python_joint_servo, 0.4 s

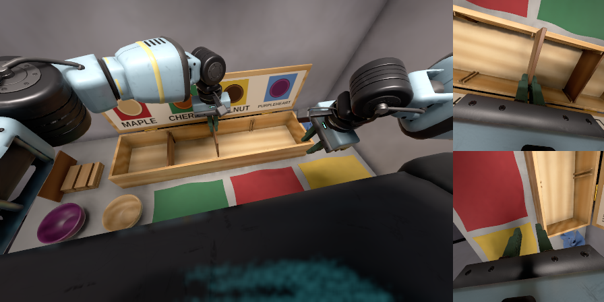R joints 121 75 -98 139 -96 85 -25, 358 -303 201, 20 0 -98, 98 0 20, 30. L joints 115 -1 -104 65 103 -81 64, 522 -44 156, -4 0 -100, 0 100 0, 5. Torso joints 465. Base. Head -12 55. Camera 146 -14 552, 56 -11 -82, -20 -98 0
right.servo_j([2.109, 1.309, -1.718, 2.433, -1.678, 1.480, -0.441])
right.gripper.move(0.030)
left.servo_j([2.003, -0.017, -1.810, 1.139, 1.801, -1.416, 1.123])
left.gripper.move(0.005)
torso.move(0.465)
base.move(0.000, 0.000, 0.000)
head.move(-0.201, 0.967)

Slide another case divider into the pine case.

left.servo_j([1.991, -0.026, -1.813, 1.122, 1.795, -1.412, 1.115])
left.gripper.move(0.000)
